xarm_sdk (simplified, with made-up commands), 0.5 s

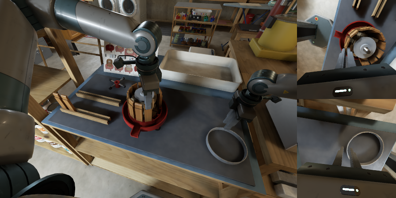R 559 -246 60, 1 0 -100, -100 1 -1, 24. L 456 122 197, 0 -1 -100, 88 48 0, 8. Base. Head 17 46. Camera 133 22 583, 66 20 -72, 29 -96 0
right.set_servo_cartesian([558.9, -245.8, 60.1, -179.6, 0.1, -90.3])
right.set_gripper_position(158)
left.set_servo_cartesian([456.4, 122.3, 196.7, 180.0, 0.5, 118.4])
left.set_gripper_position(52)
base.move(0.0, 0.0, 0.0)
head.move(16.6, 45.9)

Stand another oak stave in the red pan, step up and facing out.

right.set_servo_cartesian([558.9, -245.7, 60.0, -179.6, 0.0, -90.3])
left.set_servo_cartesian([456.4, 122.5, 196.1, 180.0, 0.3, 118.4])
left.set_gripper_position(145)
base.move(0.0, 0.1, 0.0)
